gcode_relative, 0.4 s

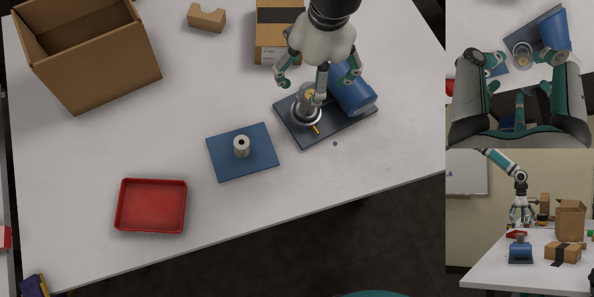R 702 9 190, 0 0 -100, -98 -22 0, 84, tips 0 -50 147, 47 -15 147, 29 41 147, -29 41 147, -47 -15 147. Camera 386 280 791, 38 -10 -92, -39 -92 -6

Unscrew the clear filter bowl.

G91 G1 X-1.8 Y-7.6 Z-28.5 A-0.1 B0.0 C-0.5 S73.7
M100 (thumb) 0.0 4.9 0.0
M100 (index) -5.1 1.5 -0.5
M100 (middle) -3.2 -3.8 -0.5
M100 (ring) 3.2 -3.8 -0.5
M100 (little) 5.1 1.5 -0.5
